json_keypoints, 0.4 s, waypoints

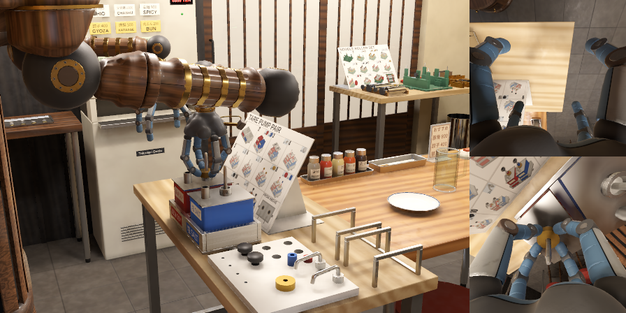R 523 232 142, 0 0 -100, -100 -6 0, 39, tips 0 -27 177, 29 -1 178, 4 31 177, -29 0 177. L 498 570 194, 1 -1 -100, -70 71 -1, 176, tips 0 98 179, 97 0 179, 0 -98 179, -98 0 179. Base. Camera -25 -1191 639, 39 87 -29, 91 -42 -2
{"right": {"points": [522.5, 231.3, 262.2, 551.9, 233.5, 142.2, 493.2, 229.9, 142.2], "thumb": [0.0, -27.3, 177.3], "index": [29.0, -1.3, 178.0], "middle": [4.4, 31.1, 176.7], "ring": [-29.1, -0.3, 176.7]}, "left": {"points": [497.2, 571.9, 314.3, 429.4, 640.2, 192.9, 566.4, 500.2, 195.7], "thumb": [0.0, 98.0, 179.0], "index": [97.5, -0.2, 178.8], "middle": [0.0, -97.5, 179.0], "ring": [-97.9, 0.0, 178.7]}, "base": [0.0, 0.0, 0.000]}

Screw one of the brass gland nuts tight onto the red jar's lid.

{"right": {"points": [521.3, 232.5, 261.2, 537.2, 218.7, 141.1, 504.9, 246.8, 141.3], "thumb": [0.0, -18.2, 172.7], "index": [13.5, 1.9, 170.2], "middle": [-3.0, 20.4, 171.6], "ring": [-15.1, -3.8, 169.7]}, "left": {"points": [497.4, 572.2, 314.2, 429.5, 640.7, 193.0, 566.7, 500.6, 195.6], "thumb": [0.0, 98.3, 179.2], "index": [97.5, -0.1, 178.8], "middle": [0.8, -98.4, 179.4], "ring": [-98.1, 0.7, 178.6]}, "base": [-0.1, 0.5, 0.000]}
